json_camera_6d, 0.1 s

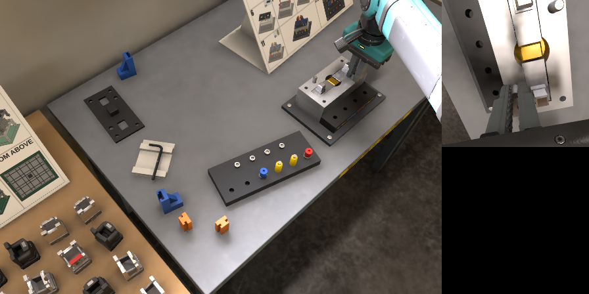R 333 -182 991, -1 54 84, -67 -63 40, 9. Camera 823, 0 -54 -84
{"arm": {"position": [0.333, -0.182, 0.991], "rotation": [-0.746, 0.558, -0.364, -0.666, -0.629, 0.400], "gripper": 0.009}}

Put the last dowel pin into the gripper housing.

{"arm": {"position": [0.332, -0.181, 0.993], "rotation": [-0.746, 0.560, -0.360, -0.666, -0.633, 0.395], "gripper": 0.032}}
